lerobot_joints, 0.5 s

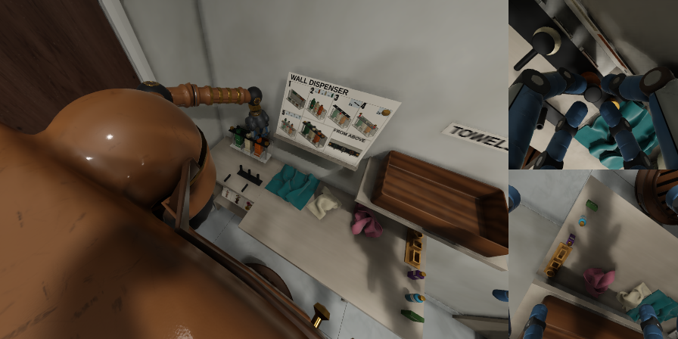R joints 83 74 -70 127 88 -115 -49, 487 -454 469, 0 0 -100, 0 100 0, 195, tips 0 -110 179, 109 0 179, 0 109 179, -109 0 179. L joints 77 84 -106 93 76 -64 -143, 670 600 238, 21 5 -98, 93 29 21, 30, tips 0 26 179, 25 1 179, 0 -23 177, -25 1 178. Torso joints 511. Base. Head 45 53. Camera 88 53 946, 42 42 -80, 71 -70 0
{"right_j1.pos": 82.9, "right_j2.pos": 73.7, "right_j3.pos": -70.1, "right_j4.pos": 126.8, "right_j5.pos": 88.2, "right_j6.pos": -115.4, "right_j7.pos": -49.4, "right_grip.pos": 100, "right_thumb_x.pos": 0.0, "right_thumb_y.pos": -109.6, "right_thumb_z.pos": 178.9, "right_index_x.pos": 109.4, "right_index_y.pos": -0.1, "right_index_z.pos": 179.0, "right_middle_x.pos": 0.1, "right_middle_y.pos": 109.4, "right_middle_z.pos": 179.0, "right_ring_x.pos": -109.4, "right_ring_y.pos": -0.1, "right_ring_z.pos": 179.0, "left_j1.pos": 77.3, "left_j2.pos": 84.1, "left_j3.pos": -105.8, "left_j4.pos": 92.9, "left_j5.pos": 76.0, "left_j6.pos": -64.0, "left_j7.pos": -142.7, "left_grip.pos": 15, "left_thumb_x.pos": 0.0, "left_thumb_y.pos": 26.0, "left_thumb_z.pos": 178.7, "left_index_x.pos": 24.6, "left_index_y.pos": 0.5, "left_index_z.pos": 178.5, "left_middle_x.pos": 0.3, "left_middle_y.pos": -23.2, "left_middle_z.pos": 177.4, "left_ring_x.pos": -24.5, "left_ring_y.pos": 0.6, "left_ring_z.pos": 178.4, "t1.pos": 510.5, "forward.pos": 0.0, "left.pos": 0.0, "turn_left.pos": 0.0, "pan.pos": 45.2, "tilt.pos": 53.3}

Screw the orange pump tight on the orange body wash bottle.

{"right_j1.pos": 82.9, "right_j2.pos": 73.8, "right_j3.pos": -70.0, "right_j4.pos": 126.8, "right_j5.pos": 88.3, "right_j6.pos": -115.4, "right_j7.pos": -49.4, "right_grip.pos": 100, "right_thumb_x.pos": 0.0, "right_thumb_y.pos": -109.6, "right_thumb_z.pos": 178.9, "right_index_x.pos": 109.3, "right_index_y.pos": -0.1, "right_index_z.pos": 179.0, "right_middle_x.pos": 0.1, "right_middle_y.pos": 109.3, "right_middle_z.pos": 179.0, "right_ring_x.pos": -109.3, "right_ring_y.pos": -0.1, "right_ring_z.pos": 179.0, "left_j1.pos": 78.2, "left_j2.pos": 83.1, "left_j3.pos": -102.8, "left_j4.pos": 93.8, "left_j5.pos": 75.5, "left_j6.pos": -66.7, "left_j7.pos": -111.9, "left_grip.pos": 20, "left_thumb_x.pos": 0.0, "left_thumb_y.pos": 30.0, "left_thumb_z.pos": 178.7, "left_index_x.pos": 28.9, "left_index_y.pos": 0.5, "left_index_z.pos": 178.4, "left_middle_x.pos": 0.3, "left_middle_y.pos": -29.6, "left_middle_z.pos": 178.4, "left_ring_x.pos": -28.8, "left_ring_y.pos": 0.2, "left_ring_z.pos": 178.2, "t1.pos": 509.6, "forward.pos": -0.2, "left.pos": 0.0, "turn_left.pos": 0.0, "pan.pos": 45.2, "tilt.pos": 53.3}
